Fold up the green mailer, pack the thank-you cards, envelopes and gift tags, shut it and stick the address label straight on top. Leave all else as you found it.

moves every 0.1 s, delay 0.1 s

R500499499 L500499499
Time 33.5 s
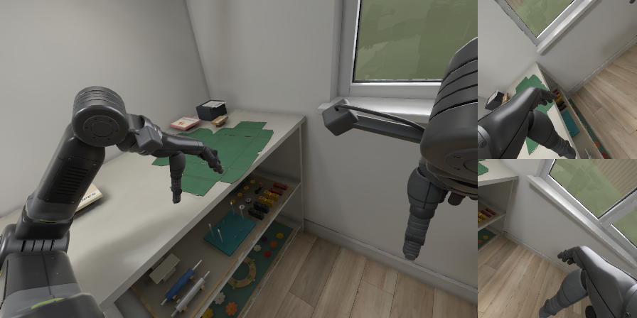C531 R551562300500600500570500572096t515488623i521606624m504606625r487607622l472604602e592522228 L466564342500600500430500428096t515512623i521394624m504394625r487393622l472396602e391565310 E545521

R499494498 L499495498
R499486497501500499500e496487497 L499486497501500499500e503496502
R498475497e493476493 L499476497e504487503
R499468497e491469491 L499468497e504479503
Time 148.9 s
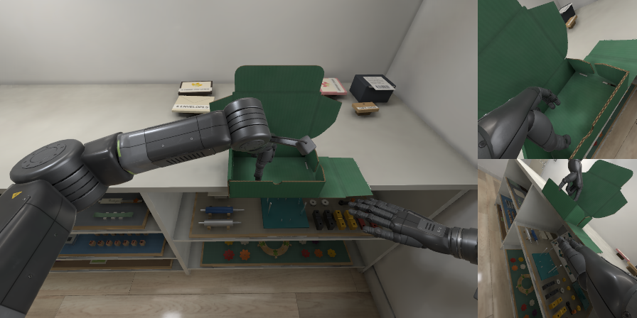C545 R589627308482597518433475570030t556604574i527644597m504653602r483645597l460623585e636546222 L516600345499600498462498407063t515492624i524414625m506415625r490460566l479461560e430562306 E500536

R500498513501501500500 L500518500
R499498512 L500513499e500504500
R499498508
R499498504 Lm500499501
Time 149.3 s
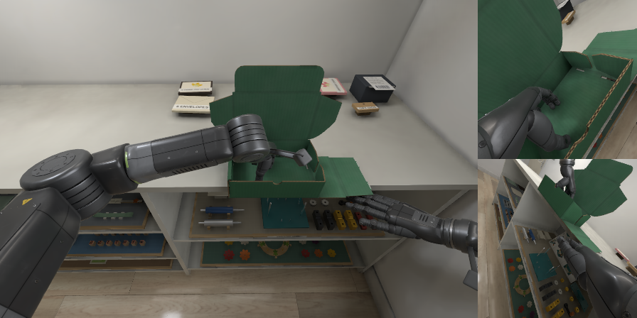C545 R589627313482597519433474570030t556604574i527644597m504653602r483645597l460623585e636549225 L517606346499600499462499408062t515492624i524415625m506416625r490460566l479461560e430566306 E500536

Lm500498501
Li500499501
Rr499500500
hold
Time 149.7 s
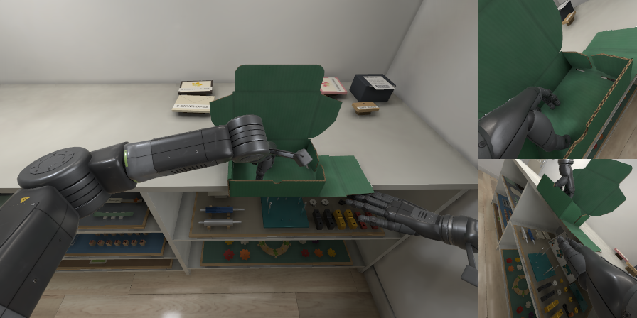C545 R589627315482597519433474570030t556604574i527644597m504653602r483645597l460623585e636549226 L517606347500600500462500407062t515492624i523415625m506416625r490460566l479461560e430565306 E500536

Lm501497501
R499499501 Li501499500
hold
L499506499498500501500i501498500
hold
Lm500497501
hold
R501494501500499500500 Lm500496501
R503483501500497500500
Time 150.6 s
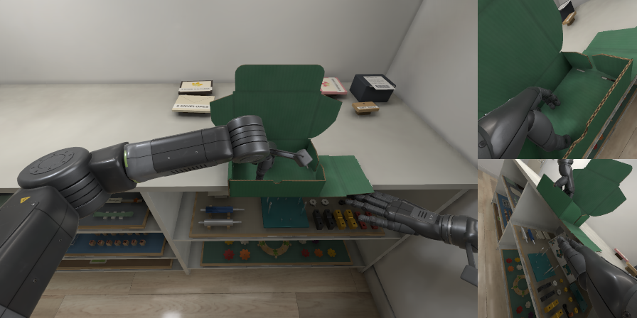C545 R589627315482597519433474570030t556604574i527644597m504653602r482644598l460623585e636549226 L517606347500600500462500407062t515492624i524415626m506415625r490460566l479461560e430565306 E500536

R505474504500495500500r500501500
R503471507500493500500 Li501497500
R500471510500492500500m500500501
R496472511500492500500r500501499 Lm500496502
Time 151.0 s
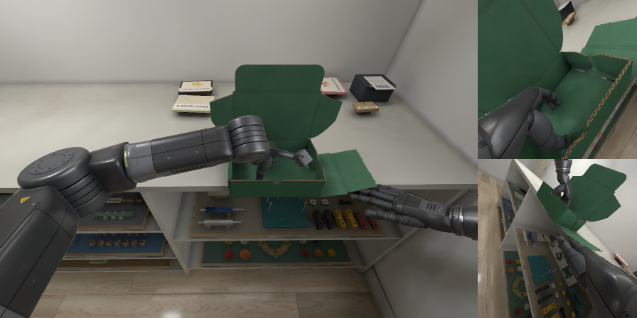C545 R591618316481597518428474565029t556604574i527644597m504652603r482646597l460623585e636548226 L517606347500600500462500407062t515492624i524415625m506415625r490460566l479461560e430565306 E500536

R492474512500491500500m500501499r500501498 Lm501495502
R490476514500491500500
R488477517500490500500i499501498
R487478519500489500500r500501498 Li499501500
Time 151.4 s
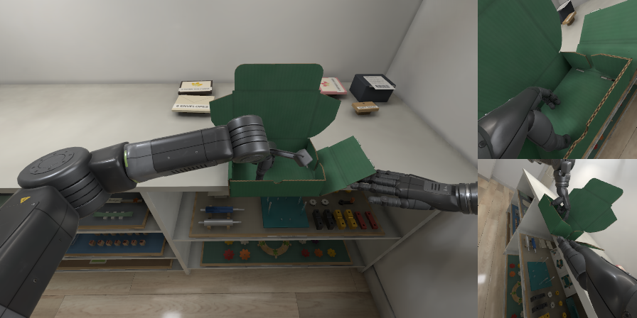C545 R588609320479597516422474557028t556604574i528642599m504653603r482645598l460623585e636550229 L517606347500600500463500407063t515492624i524413626m506415625r490460566l479461560e430565306 E500536

R487477522500488501500i498503496r500501498 Li499502500
R487475524500487502500i499504495r500502497
R488473526501487502500i500504496m500501499
R487473527501488502500r500503497
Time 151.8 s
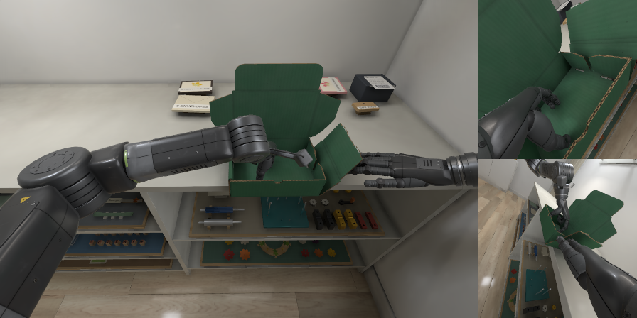C545 R584601328476596512414473544029t556604574i526642598m504653603r482643601l460623585e635557240 L517606347500600500463500407063t515492624i524414625m506415625r490460566l479461560e430565306 E500536

R490478522501490502500i501501499 Li500501500
R493487512r500503497
Ri501499501m500501498r500502497
R499499499i500499501
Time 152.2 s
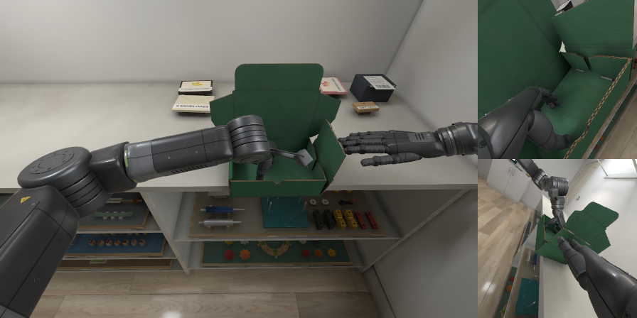C545 R581593336472596510410471532030t556604574i526645595m504653603r482645597l460623585e631561252 L517606346500600500462500407063t515492624i524414625m506415625r490460566l479461560e430565306 E500536

Rm500502498 Lm501495501
Ri500499501m500501499r500501498 Lt499499500
Rm501501498r500501498 Lm501495501
Rt503498501i500498502m500499500r500501498
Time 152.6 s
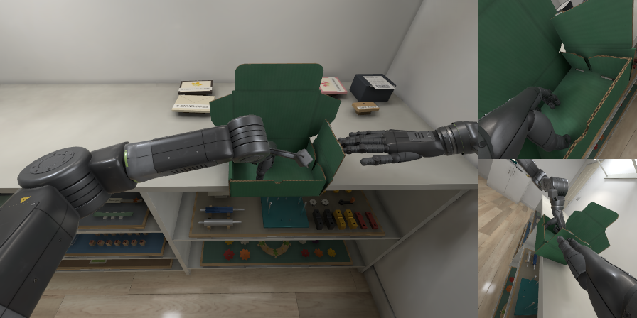C545 R581593336472596510410471532030t556604574i527643596m504653602r483644599l460623585e631561252 L517606347500600500463500407063t515492624i524414625m506415625r490460566l479461560e430565306 E500536

Rt518481512i499491511m501494507r500495505l500499500 Lm501495502
Rt521452530i498480519m502479517r502453521l502479515
Rt499425544i498473521m502472518r505412501l511437513
Rt456411538i498474516m502463515r507412462l517422483 Lm501494502
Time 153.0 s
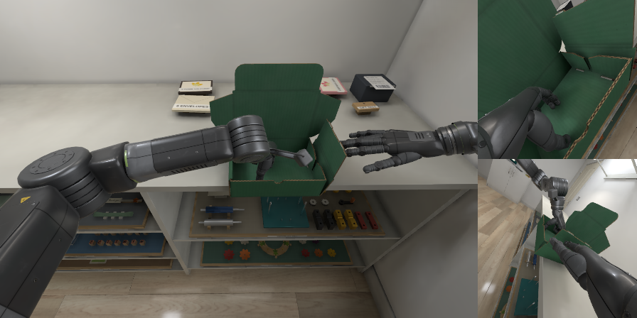C545 R581593336472596510410470532040t573585587i526634607m505645610r483628613l461617591e631561252 L517606347500600500463500407062t515492624i524414625m506415625r490460566l479461560e430565306 E500536

Rt442431520i499482509m501474507r505451446l513445461
Rt460461504m501483503r502487464l510481463
Rt484482497m500492501l504498484
Rt492493498m500495501r500500496l501500495 Lt499500500
